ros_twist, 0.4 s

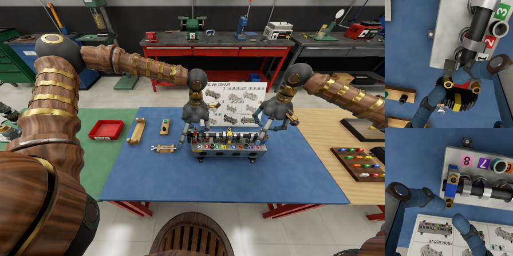R 628 -284 183, 0 0 -100, 45 89 0, 21, tips 0 -20 163, 145 0 158, 0 20 163, -146 0 158. L 567 78 163, 0 0 -100, -38 -93 -1, 20, tips 0 20 163, 143 0 160, 1 -20 163, -141 0 162. Base. Head 10 48. Camera 115 13 689, 65 12 -75, 18 -98 0

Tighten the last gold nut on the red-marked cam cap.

right_twist: {linear: {x: 0.000, y: 0.000, z: 0.000}, angular: {x: 0.00, y: 0.00, z: 0.00}}
right_gripper: {position: 0.021}
right_thumb: {thumb_x: 0.000, thumb_y: 0.000, thumb_z: 0.000}
right_index: {index_x: 0.000, index_y: 0.000, index_z: 0.000}
right_middle: {middle_x: 0.000, middle_y: 0.000, middle_z: 0.000}
right_ring: {ring_x: 0.000, ring_y: 0.000, ring_z: 0.000}
left_twist: {linear: {x: 0.000, y: 0.000, z: -0.002}, angular: {x: 0.00, y: 0.00, z: 0.00}}
left_gripper: {position: 0.000}
left_thumb: {thumb_x: 0.000, thumb_y: -0.019, thumb_z: 0.000}
left_index: {index_x: 0.000, index_y: 0.000, index_z: 0.000}
left_middle: {middle_x: 0.001, middle_y: 0.017, middle_z: 0.000}
left_ring: {ring_x: -0.003, ring_y: 0.000, ring_z: -0.003}
cmd_vel: {linear: {x: 0.000, y: 0.000}, angular: {z: 0.000}}
head: {pan: 0.00, tilt: 0.00}
